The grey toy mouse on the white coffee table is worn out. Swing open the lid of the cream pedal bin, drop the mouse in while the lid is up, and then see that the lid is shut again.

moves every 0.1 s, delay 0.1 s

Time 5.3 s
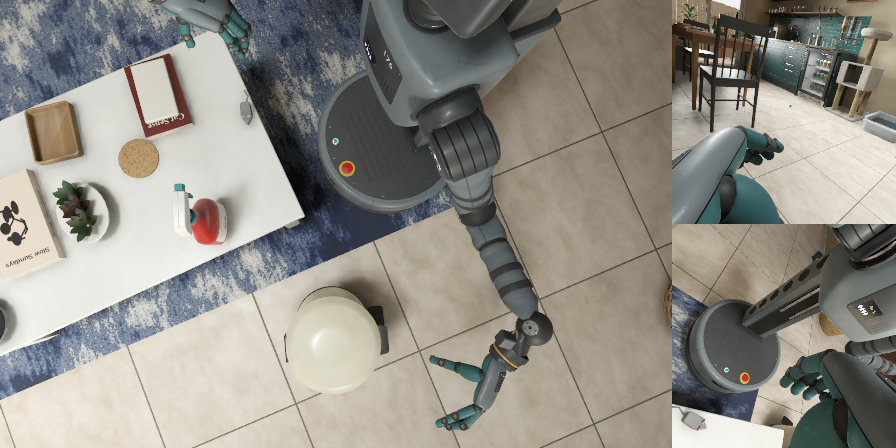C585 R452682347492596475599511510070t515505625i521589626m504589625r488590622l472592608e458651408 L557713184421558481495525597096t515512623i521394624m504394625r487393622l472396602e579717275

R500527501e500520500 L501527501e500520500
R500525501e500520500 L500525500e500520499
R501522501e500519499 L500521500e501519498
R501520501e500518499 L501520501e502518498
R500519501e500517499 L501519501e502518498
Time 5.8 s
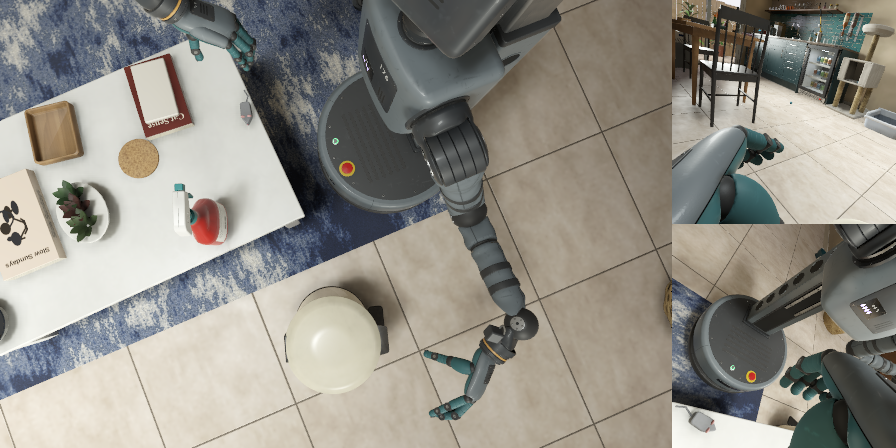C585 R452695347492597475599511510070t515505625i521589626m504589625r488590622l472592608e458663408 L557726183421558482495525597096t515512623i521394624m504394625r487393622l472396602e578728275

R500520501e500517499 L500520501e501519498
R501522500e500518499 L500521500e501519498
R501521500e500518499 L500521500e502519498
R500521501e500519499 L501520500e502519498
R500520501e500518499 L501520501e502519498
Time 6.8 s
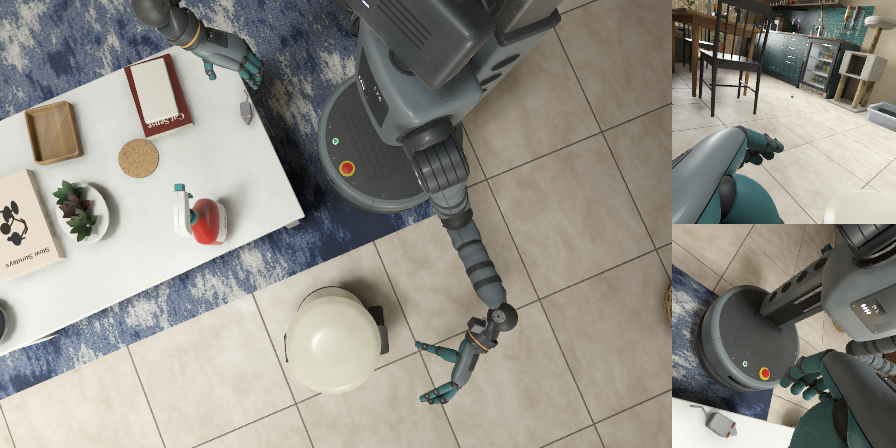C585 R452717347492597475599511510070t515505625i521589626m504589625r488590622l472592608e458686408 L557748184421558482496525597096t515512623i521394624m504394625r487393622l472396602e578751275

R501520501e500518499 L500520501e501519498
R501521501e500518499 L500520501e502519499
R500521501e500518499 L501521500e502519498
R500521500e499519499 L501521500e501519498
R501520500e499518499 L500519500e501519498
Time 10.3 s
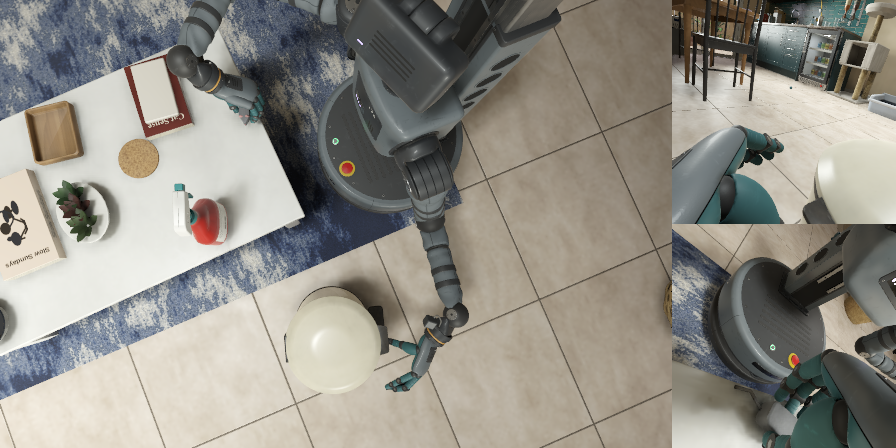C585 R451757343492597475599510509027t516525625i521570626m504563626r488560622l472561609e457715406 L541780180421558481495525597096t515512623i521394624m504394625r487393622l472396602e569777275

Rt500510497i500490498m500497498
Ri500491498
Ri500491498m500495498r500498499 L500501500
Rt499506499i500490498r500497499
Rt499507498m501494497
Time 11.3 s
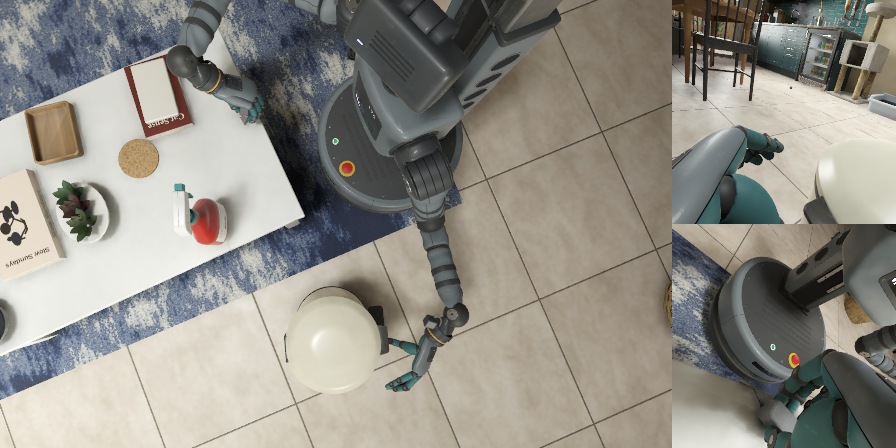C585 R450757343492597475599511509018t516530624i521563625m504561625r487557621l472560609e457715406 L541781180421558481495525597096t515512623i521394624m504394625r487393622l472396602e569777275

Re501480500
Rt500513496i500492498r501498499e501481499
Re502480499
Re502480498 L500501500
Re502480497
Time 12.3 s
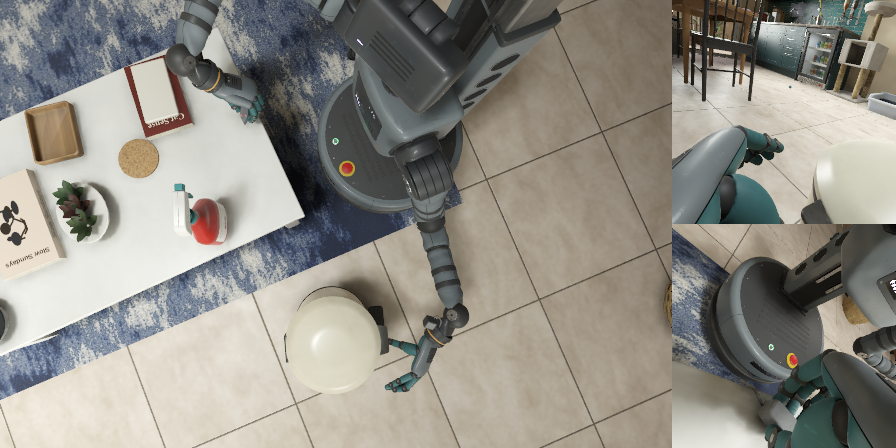C585 R450756343493596473599510509016t516531623i521563625m504561625r488557621l472559609e459697405 L541779180421559482497525597096t515512623i521394624m504394625r487393622l472396602e570777275

R502490500491499493500 L493468500496506493500
R503487496488500491500 L489457501495508489500
R506486491486500490500 L483452501494509488500
R509486485485501490500 L479451501494510488500t504499501
R511487480485502490500 L475451501494510487500
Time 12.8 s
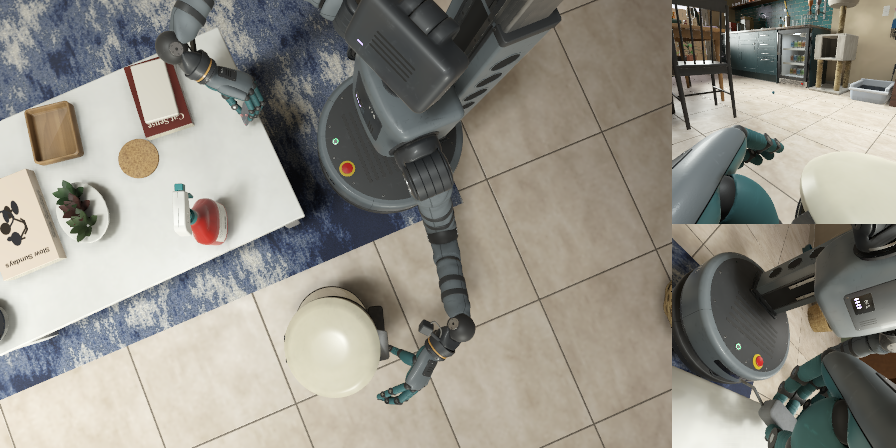C585 R453749339508588454599496509016t516531623i521563625m504561625r488557621l472559609e459700408 L535758180431571487515532593096t511513622i521394624m504394625r487393622l472396602e576771266

R514488475484503491500 L471453501494510487500t506499501
R516488470484504491500 L468455501494510488500t507499501
R519489465484504491500 L464458501494510488500
R521490461484505492500e496504493 L461461502494509488500t507498501
R523491459485507492500 L458464502494509488500t506498501
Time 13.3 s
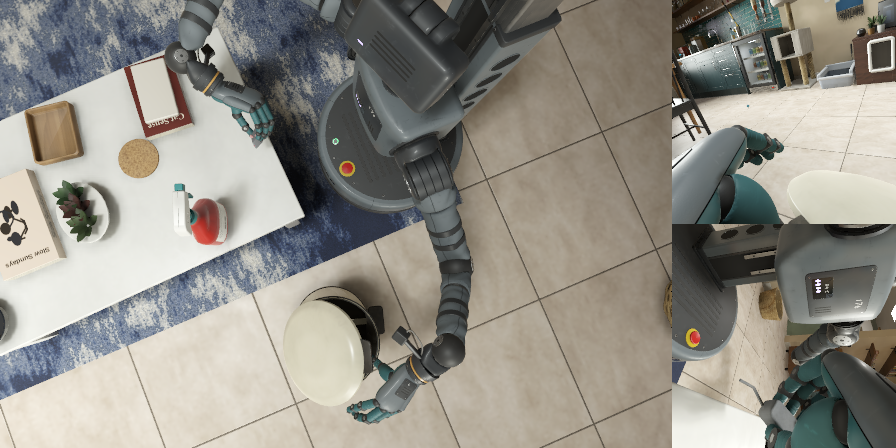C585 R462741321518568429598481506016t516531623i521563625m504561625r488557621l472559609e458705408 L519733180448585491542535584096t515513623i521394624m504394625r487393622l472396602e579753244

R525493457486508493500 L456466502494509488500t504498501
R526495456486508494500 L455469502494510488500
R526496456487508495500 L456474502494509489500
R526497456488508495500 L461480501494507491500t501500500
R527498455489509495500 L468486501495506493500t499500500
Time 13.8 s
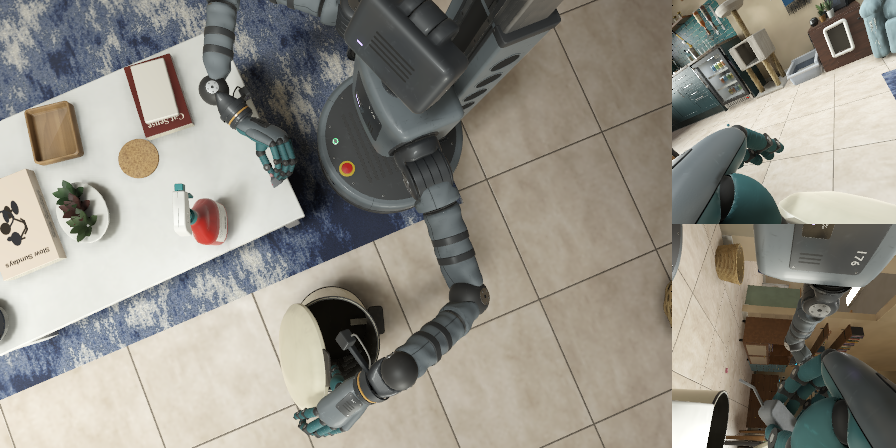C585 R476736296513546412595469498016t516531623i521563625m504561625r488557621l472559609e455711401 L495717181469594489565530570096t519511624i521394624m504394625r487393622l472396602e576721229

R527499455490509496500 L477491501497505496500
R527501455490509497500 L485494501498503498500t498500500
R527503455491510498500 Lt498500500
R527504455492510498500
R527505454492510498500
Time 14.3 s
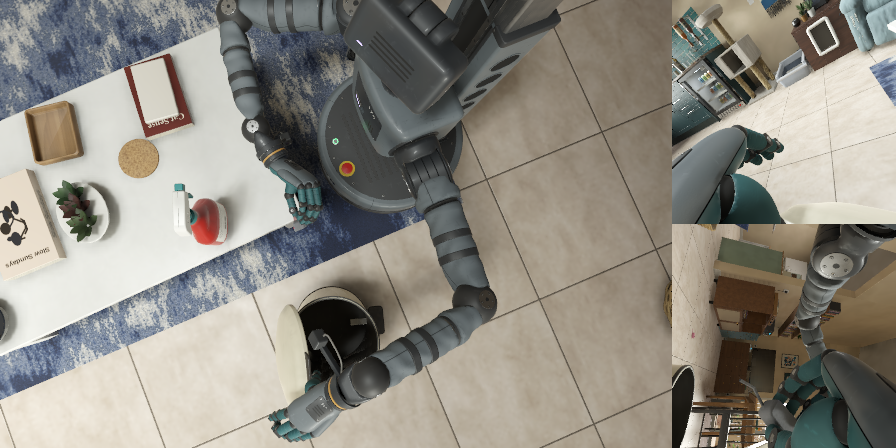C585 R491736267498529404591461486016t516531623i521563625m504561625r488557621l472559609e452727379 L486714181475596487571528565096t516512623i521394624m504394625r487393622l472396602e572701229

R525506453493510499500 Lt499500500
R523508452494510501500
R520510451495510502500
R515512451496509503500
R510514451497508505500
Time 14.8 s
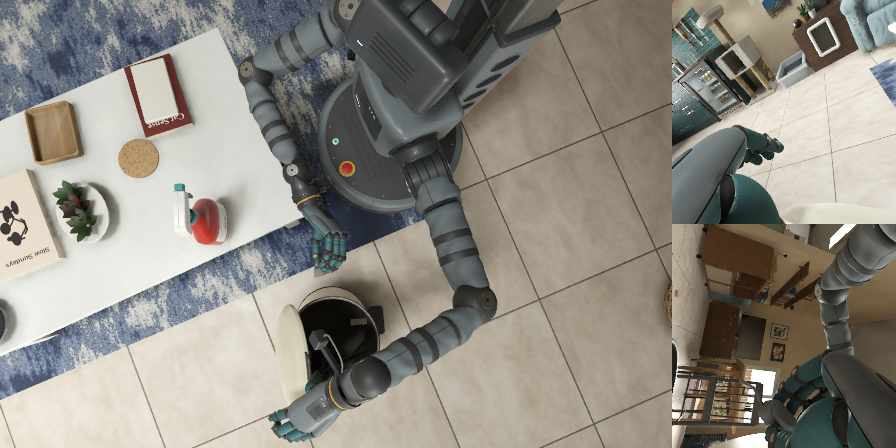C585 R501740240480520404588460473016t516531623i521563625m504561625r488557621l472559609e463743353 L486714181474596487571528565096t515512623i521394624m504394625r487393622l472396602e572701229

R503516451498505509500
R497517454499503513500
R496514465500500514500
R498509476500498512500
R500506485500498509500
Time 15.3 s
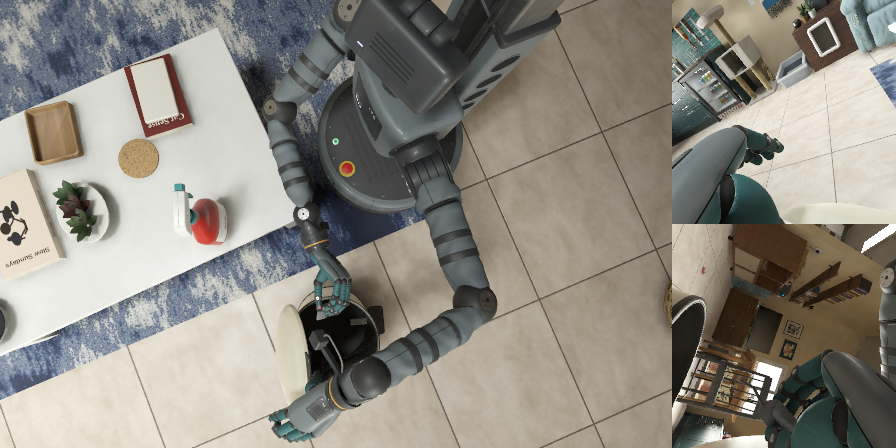C585 R501747219472514405592476470016t516531623i521563625m504561625r488557621l472559609e474744337 L486714181474596487571528565096t515512623i521394624m504394625r487393622l472396602e572701229

R502504492500498506500
hold
hold
hold
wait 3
L501500502
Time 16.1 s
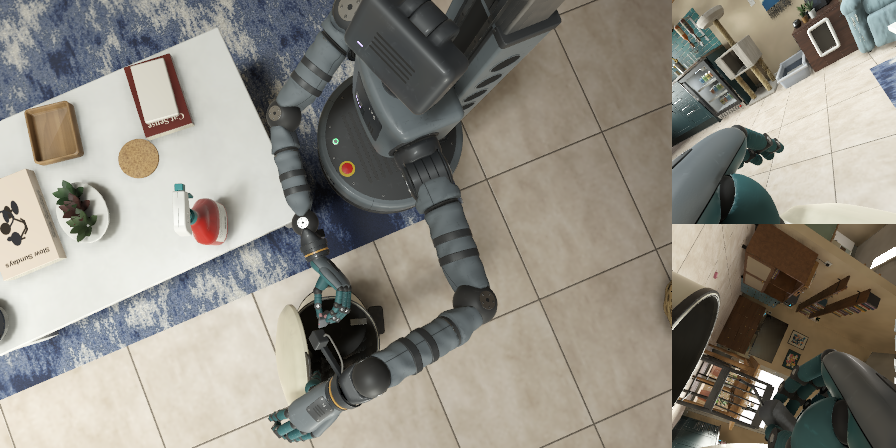C585 R501748216473512404594483472016t516531623i521563625m504561625r488557621l472559609e477742333 L486714181474596487571528565096t515512623i521394624m504394625r487393622l472396602e572701229

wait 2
Rt499512497
R500501500t500506499i499496499m500497499r500499500
R501502500t501500500i500501500m500501500r500501500
R501502500t500499500l500501500
R500502501t500499499i500502500m500502500r500502500l500502500
Rt500499500i500502500m500502500r500503500l500503500
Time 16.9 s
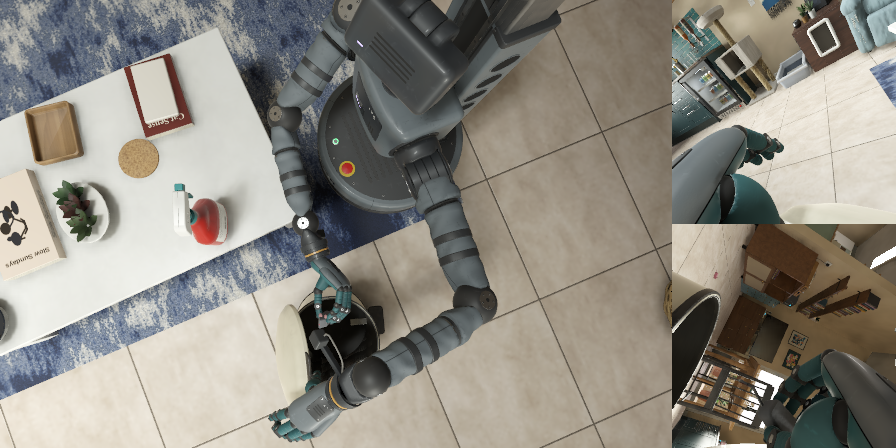C585 R501749216473512404594483472020t516529624i521564625m504562625r488557621l472559609e477742333 L486714181474596487571528565096t515512623i521394624m504394625r487393622l472396602e572701229

Rt500498500i500503500m500503500r500504500l500504500
R500501500t499491500i500509500m500511500r500513500l501510500
R500501501t499486500i500513500m500514500r500517501l500516501
R500500503500501498500t499486500i500514500m500515500l500520500
R499498507500501496500m500510500r500512500 L501501501
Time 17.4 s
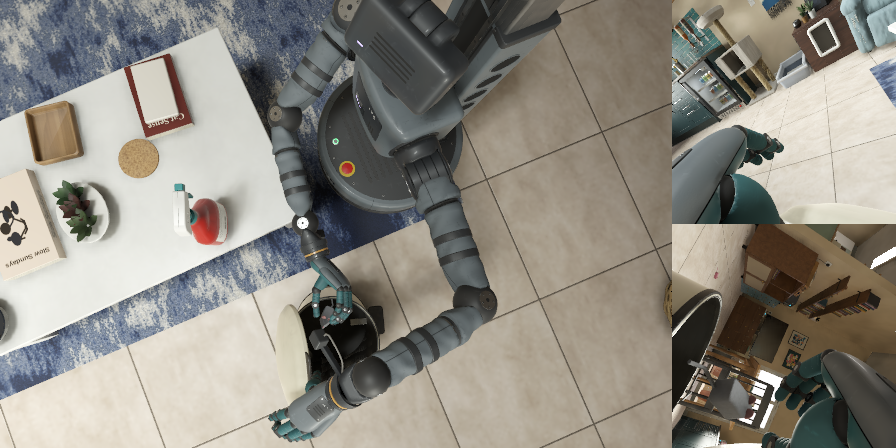C585 R501749216473512404594482471043t515518624i521576626m504575625r488573622l472574610e477743333 L486714181474596487571528565096t515512623i521394624m504394625r487393622l472396602e572701229

R500493514500502493500r500508500 L506502501500499501500
R501489523499502489500 L513504501501498503500
R504484535499500487500 L523508501503496506500
R505480544500498488500 L531513501504494508500
R501480548501496491500 L539520500505492510500e505564508
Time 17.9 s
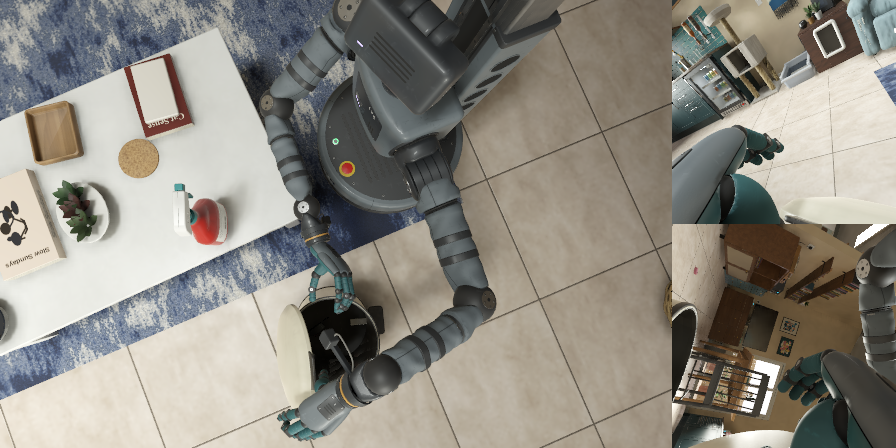C585 R502743229474517405589465470056t515511624i521582625m504582625r488583622l472584610e467744346 L493716181468594488565531569096t515512623i521394624m504394625r487393622l472396602e575719229

R494482549501493494500 L545526500506491511500e504565516
R490486543502492497500 L547531500506490511500
R489490535502493499500 L545535500506490512500
R491494524502495499500 L543539499506490512500
R494497515501497500500 L540542499507489512500
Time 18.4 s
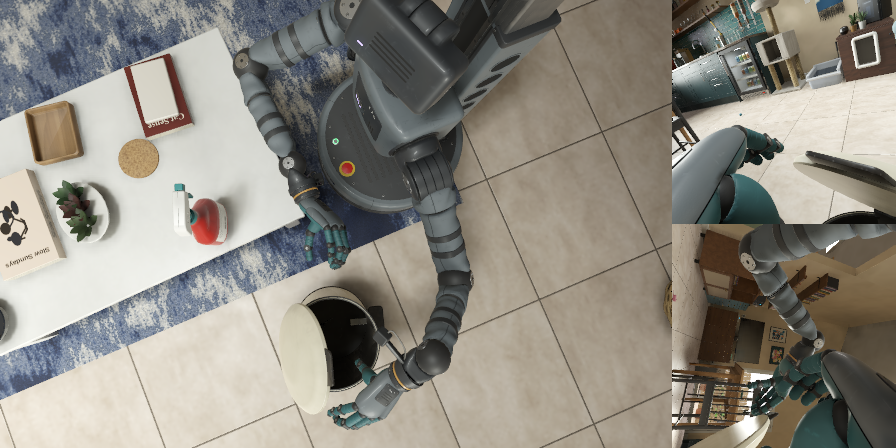C585 R499735251486522403589459478056t515511624i521582625m504582625r488583622l472584610e457737362 L514729181451586490546536581096t515512623i521394624m504394625r487393622l472396602e576748239

L536544500507489512500
R499501502 L532547500506490512500
R500501501500500500500 L528548500506490512500
L525548500506490512500
R500500500 L520544500505491511500
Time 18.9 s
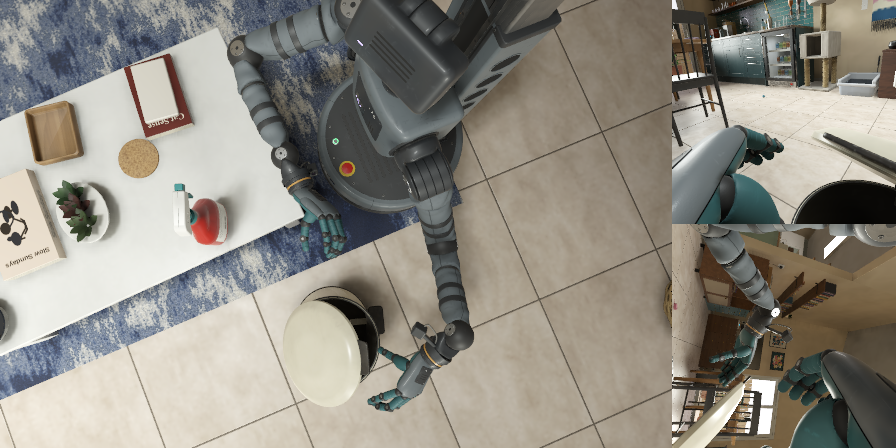C585 R498734255489523403589459480056t515511624i521582625m504582625r488583622l472584610e455734366 L534756180432572488517532593096t515512623i521394624m504394625r487393622l472396602e573771263

L515539500504493509500
L510530501503495507500
L506522501503496505500
L503514500502497503500
L502509500501498502500t501501500
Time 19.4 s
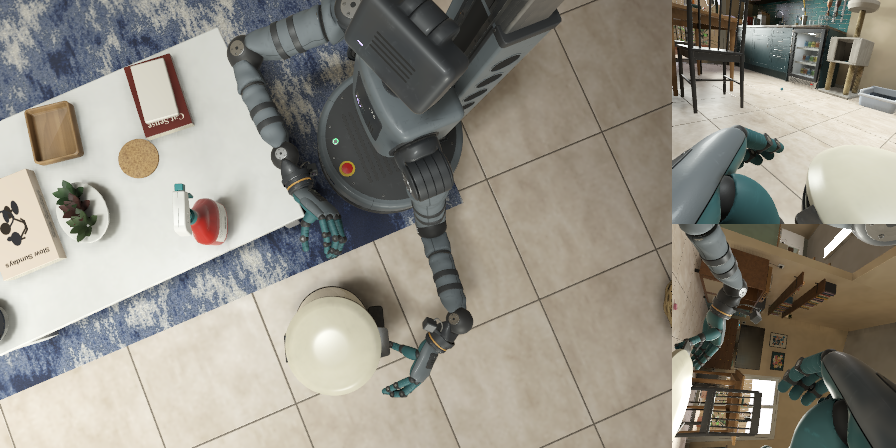C585 R498734254489523403589459480056t515511624i521582625m504582625r488583622l472584610e455734366 L539772180424563484503527596096t514512623i521394624m504394625r487393622l472396602e570776271

R500501501 L502507501500498502500
L501506501
L501506500501499501500
L501506500501499502500
L501506500501498502500t502500500
